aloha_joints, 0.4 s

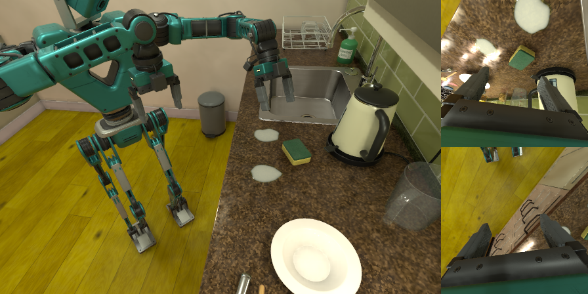R joints 100 6 -80 86 -80 101 -98, 407 46 1082, 0 0 -100, 0 100 0, 94. L joints 70 72 -60 101 -102 73 -155, 525 378 1027, 50 -10 -86, 6 100 -8, 94. Torso joints 204. Camera 959 -138 1441, -62 41 -67, 59 81 -5
[1.227, 1.265, -1.041, 1.765, -1.779, 1.273, -2.709, 1.00, 1.751, 0.100, -1.402, 1.504, -1.401, 1.766, -1.707, 1.00, 0.204]

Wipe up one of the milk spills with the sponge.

[1.287, 1.220, -1.134, 1.731, -1.849, 1.249, -2.729, 1.00, 1.751, 0.100, -1.402, 1.503, -1.401, 1.766, -1.707, 1.00, 0.204]
